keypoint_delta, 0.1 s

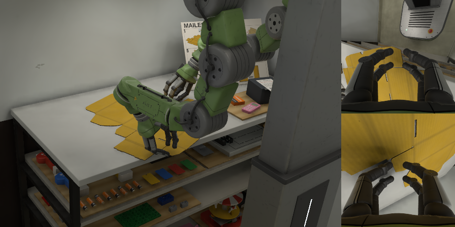R 66 798 1723, -51 85 -15, -61 -48 -63, 21, tips 18 -18 147, 18 18 146, -18 18 146, -18 -18 146. L 48 801 1321, 52 84 14, -61 48 -63, 20, tips 18 18 147, 18 -18 147, -18 -18 147, -18 18 146. Base. Camera 826, 3 45 89, 100 -8 0

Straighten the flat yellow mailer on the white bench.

R503504499509505498499497490t501493502i500500500m500500500r500500500 L490499502493503503499498507i500500500m500500500r500500500 B500500500
